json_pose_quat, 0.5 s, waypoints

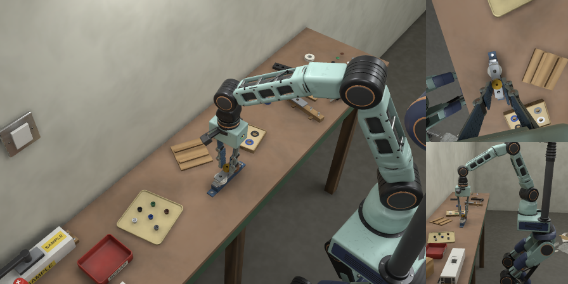R 469 191 73, 0 -1 -100, 99 14 0, 26. Base. Camera -153 900 1186, 47 -49 -73, -72 -69 0
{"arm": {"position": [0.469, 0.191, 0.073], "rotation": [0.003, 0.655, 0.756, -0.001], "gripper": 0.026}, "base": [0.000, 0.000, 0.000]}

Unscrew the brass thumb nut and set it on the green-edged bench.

{"arm": {"position": [0.468, 0.192, 0.073], "rotation": [0.004, 0.150, 0.989, -0.001], "gripper": 0.000}}
